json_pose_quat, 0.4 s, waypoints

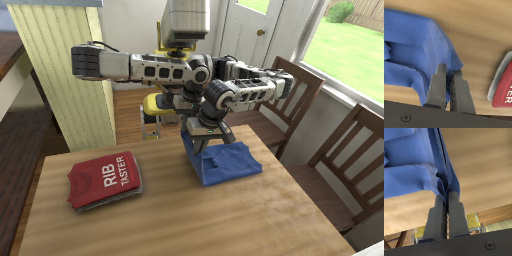R 323 -8 939, 5 -11 -99, 10 -99 11, 5. L 443 6 939, -2 -15 -99, 11 -98 15, 7. Base. Camera 853 -151 1395, -74 23 -64, 23 97 9
{"right": {"position": [0.323, -0.008, 0.939], "rotation": [0.055, 0.997, 0.053, 0.020], "gripper": 0.005}, "left": {"position": [0.443, 0.006, 0.939], "rotation": [0.074, 0.996, 0.053, -0.013], "gripper": 0.007}, "base": [0.000, 0.000, 0.000]}

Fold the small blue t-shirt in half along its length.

{"right": {"position": [0.319, 0.035, 0.955], "rotation": [0.073, 0.996, 0.053, 0.023], "gripper": 0.006}, "left": {"position": [0.438, 0.048, 0.955], "rotation": [0.075, 0.996, 0.053, -0.014]}}
